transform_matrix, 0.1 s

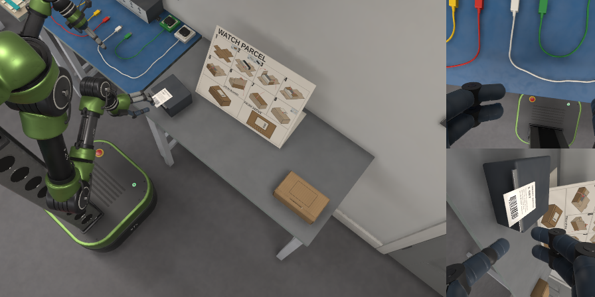R 347 -196 119, 73 -33 -60, 61 -10 79, 24, tips 0 -21 145, 12 20 147, -12 20 146. L 409 196 146, 17 10 -98, 2 -99 -10, 95, tips 0 88 139, 12 -23 131, -12 -25 131. Base. Camera 5 -855 1349, 30 25 -92, 66 -75 1
right matrix: 0.320 0.610 0.725 0.347 0.939 -0.100 -0.330 -0.196 -0.129 0.786 -0.604 0.119; gripper: 0.024; thumb: 0.000 -0.021 0.145; index: 0.012 0.020 0.147; middle: -0.012 0.020 0.146
left matrix: 0.985 0.024 0.171 0.409 0.007 -0.995 0.104 0.196 0.173 -0.101 -0.980 0.146; gripper: 0.095; thumb: 0.000 0.088 0.139; index: 0.012 -0.023 0.131; middle: -0.012 -0.025 0.131
base: 0.000 0.000 0.000

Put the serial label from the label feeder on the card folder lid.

right matrix: 0.319 0.610 0.725 0.347 0.939 -0.102 -0.328 -0.197 -0.126 0.786 -0.605 0.118; gripper: 0.025; index: 0.012 0.021 0.146
left matrix: 0.985 0.024 0.171 0.409 0.006 -0.994 0.106 0.196 0.173 -0.104 -0.980 0.146; middle: -0.012 -0.024 0.131
base: 0.000 0.013 0.000
